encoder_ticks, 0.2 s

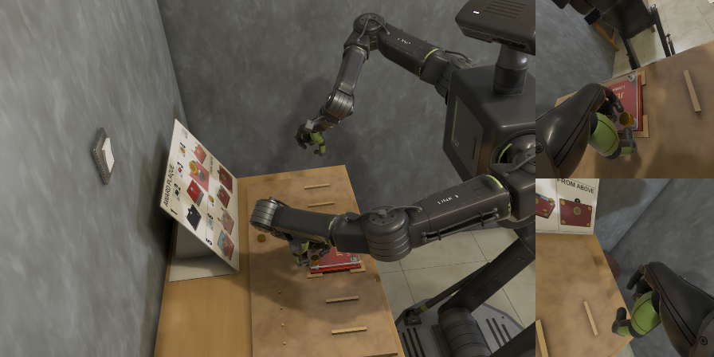R joints 113 55 -125 124 -121 88 -59, 442 -303 129, 0 0 -100, 64 -77 1, 21, tips 17 22 106, 17 72 108, 7 43 74, -10 41 65, -21 39 60. L joints 80 11 -93 49 -61 98 61, 487 71 48, -1 0 -100, 92 40 -1, 16, tips 17 -25 107, 17 -69 108, 7 -44 74, -10 -40 66, -21 -39 59. Torso joints 418. Base. Camera 550 970 992, 2 -80 -59, -99 6 -11
3339,2676,629,3462,673,3053,1382,21,17,22,106,17,72,108,7,43,74,-10,41,65,-21,39,60,2956,2178,985,2607,1349,3161,2747,16,17,-25,107,17,-69,108,7,-44,74,-10,-40,66,-21,-39,59,418,0,0,2048

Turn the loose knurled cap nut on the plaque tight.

3339,2677,628,3462,672,3053,1381,21,17,22,106,16,72,108,7,44,73,-10,41,66,-21,39,60,2940,2307,1012,2776,1369,2961,3040,17,17,-25,107,17,-69,108,7,-44,74,-10,-40,66,-21,-39,59,418,0,0,2048
